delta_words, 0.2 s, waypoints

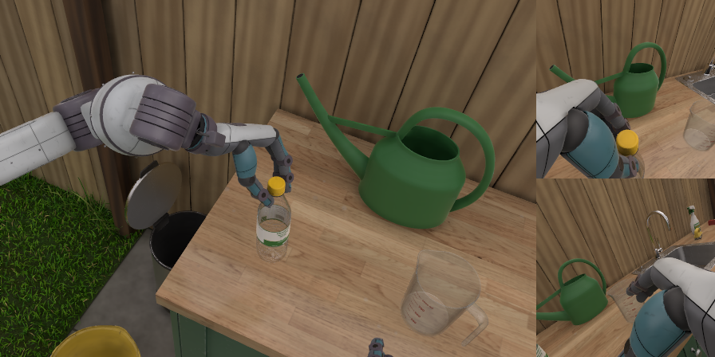R 160 770 297, -4 54 84, 97 -17 16, 119, tips 21 -14 152, 30 130 154, 6 130 155. L 77 750 598, 46 83 -33, -60 2 -80, 22, tips 21 -35 153, 30 -76 155, 6 -78 154. Camera 1910, 7 77 64, 100 -9 0

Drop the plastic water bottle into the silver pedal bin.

R right 0 L left 29 up 1 away 52 ccw 3 close 15t501491498i499506498m500503499
